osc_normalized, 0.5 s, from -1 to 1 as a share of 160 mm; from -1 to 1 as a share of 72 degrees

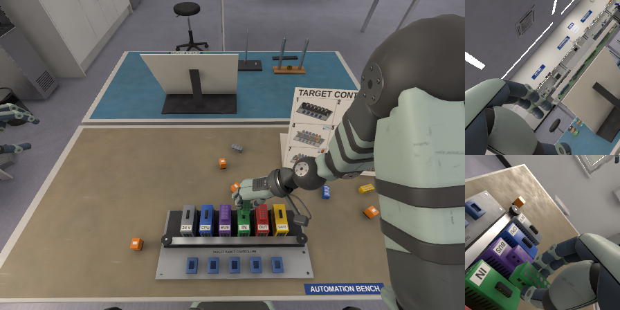R 361 -36 965, 2 15 -99, 10 98 15, 15, tips 12 25 105, 20 52 105, 6 53 105, -8 36 46. L 422 420 1182, 61 -22 -76, -71 27 -65, 41, tips 12 -12 104, 20 -66 105, 5 -66 105, -8 -34 55. Base. Head 0 53. Camera 127 3 1493, 61 0 -80, 0 -100 0

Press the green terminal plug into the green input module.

[-0.014, 0.024, -0.108, 0.006, 0.000, 0.053, 1.00, 0.006, 0.004, -0.004, 0.000, 0.000, 0.000, 0.000, 0.000, 0.000, 0.000, 0.000, 0.000, 0.001, -0.002, 0.001, 0.000, 0.000, 0.000, -0.03, 0.000, 0.000, 0.000, 0.000, 0.000, 0.000, 0.000, 0.000, 0.000, 0.000, 0.000, 0.000, 0.000, 0.000, 0.000, 0.000, 0.000]
